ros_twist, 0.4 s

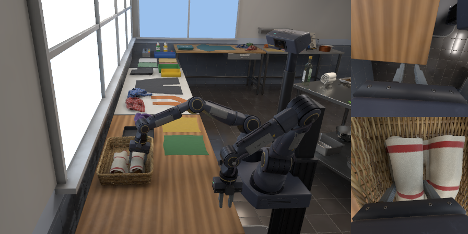R 704 -131 31, 16 0 -99, 99 0 16, 69. L 323 359 123, 0 0 -100, -100 0 0, 26. Base. Camera 613 1289 905, -8 -92 -39, -100 7 2

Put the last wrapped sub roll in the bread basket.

right_twist: {linear: {x: -0.006, y: 0.000, z: -0.012}, angular: {x: 0.00, y: 0.06, z: 0.01}}
right_gripper: {position: 0.066}
left_twist: {linear: {x: 0.000, y: 0.000, z: 0.000}, angular: {x: 0.00, y: 0.00, z: 0.00}}
left_gripper: {position: 0.026}
cmd_vel: {linear: {x: 0.000, y: 0.000}, angular: {z: 0.000}}
